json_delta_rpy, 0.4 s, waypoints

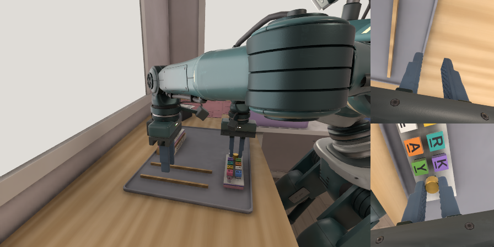R 276 -34 51, 0 0 -100, 99 -11 0, 19. L 474 178 122, 0 0 -100, 12 99 0, 28. Base. Camera 376 629 390, 11 -94 -33, -99 -12 0

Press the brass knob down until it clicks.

{"right": {"grip": 0.31}, "base": {"forward": 0.1, "left": 0.0, "turn_left": 0.0}}
